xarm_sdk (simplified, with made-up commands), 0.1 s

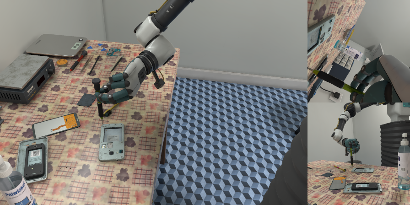R 295 -573 130, 90 -39 -20, 40 91 1, 4, tips 15 37 124, 24 57 125, 6 57 125, -10 37 58, -21 40 53. Camera 508 -36 577, -45 -62 -65, -82 58 1
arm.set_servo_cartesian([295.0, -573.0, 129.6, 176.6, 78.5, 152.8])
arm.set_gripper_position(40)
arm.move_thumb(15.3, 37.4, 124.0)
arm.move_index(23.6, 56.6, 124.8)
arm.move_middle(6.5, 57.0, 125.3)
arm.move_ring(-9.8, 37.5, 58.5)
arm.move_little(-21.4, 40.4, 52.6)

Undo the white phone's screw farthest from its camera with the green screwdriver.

arm.set_servo_cartesian([295.0, -573.4, 129.4, 176.2, 78.5, 151.9])
arm.set_gripper_position(0)
arm.move_thumb(18.1, 64.3, 112.0)
arm.move_index(21.3, 43.9, 120.1)
arm.move_middle(5.2, 42.2, 117.4)
arm.move_ring(-9.9, 37.4, 58.3)
arm.move_little(-21.1, 40.5, 52.6)
